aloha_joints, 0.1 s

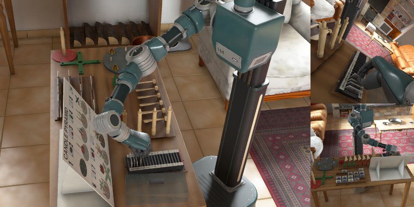R joints 66 5 -74 44 100 -101 -113, 521 40 70, -9 1 -100, -88 47 8, 2, tips 16 37 124, 24 54 126, 7 54 125, -10 43 56, -22 42 51. Torso joints 708. Base. Camera 1134 878 1155, -48 -61 -63, -81 59 5
[1.144, 0.080, -1.285, 0.760, 1.745, -1.761, -1.978, 0.02, 0.016, 0.037, 0.124, 0.024, 0.054, 0.126, 0.007, 0.054, 0.125, -0.010, 0.043, 0.056, -0.022, 0.042, 0.051, 0.708, 0.000, 0.000, 0.000]

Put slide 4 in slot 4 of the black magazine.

[1.148, 0.090, -1.278, 0.780, 1.749, -1.766, -1.960, 0.11, 0.016, 0.031, 0.124, 0.024, 0.061, 0.126, 0.007, 0.060, 0.125, -0.010, 0.043, 0.058, -0.021, 0.041, 0.052, 0.708, 0.000, 0.000, 0.000]
